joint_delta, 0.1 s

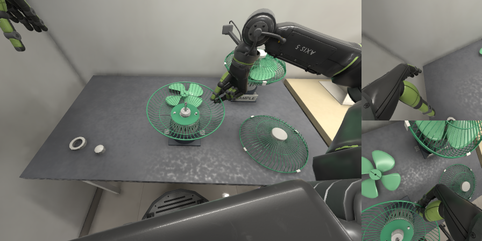R joints 99 61 -84 112 -76 97 -48, 404 -214 153, -13 67 -73, 13 -72 -68, 0, tips 15 39 124, 25 50 126, 6 52 125, -10 43 56, -22 42 51. L joints 112 47 -70 87 79 -98 38, 526 263 352, 0 0 -100, -100 0 0, 96, tips 15 12 123, 21 -106 124, 4 -106 125, -13 -107 122, -28 -104 102. Torso joints 281. Base. Camera 94 -17 481, 58 -13 -80, -22 -98 0

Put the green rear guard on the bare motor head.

R500501500500501500499503t500496499i501508501m500505500r500499500l500500500
